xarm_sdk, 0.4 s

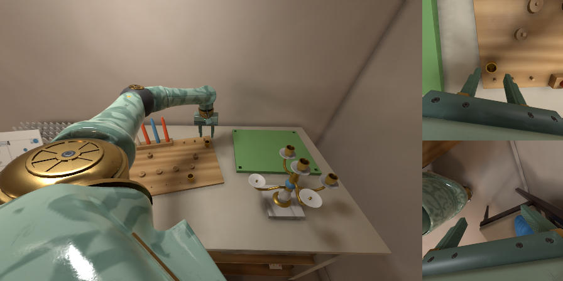R 304 -399 772, 0 0 -100, 58 -82 0, 110. L 490 547 898, -1 0 -100, -72 70 1, 46. Base. Head 50 41. Camera 118 65 1389, 48 58 -66, 77 -64 0
right.set_servo_cartesian([303.9, -399.1, 771.6, 179.9, -0.1, 35.4])
right.set_gripper_position(850)
left.set_servo_cartesian([490.2, 546.6, 898.1, 179.7, -0.3, -134.1])
left.set_gripper_position(359)
base.move(0.0, 0.0, 0.0)
head.move(50.1, 41.1)

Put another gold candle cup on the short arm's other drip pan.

right.set_servo_cartesian([303.9, -399.1, 771.6, 180.0, -0.1, 35.4])
left.set_servo_cartesian([492.8, 546.8, 870.4, 179.7, -0.4, -134.6])
base.move(0.1, 0.0, 0.0)
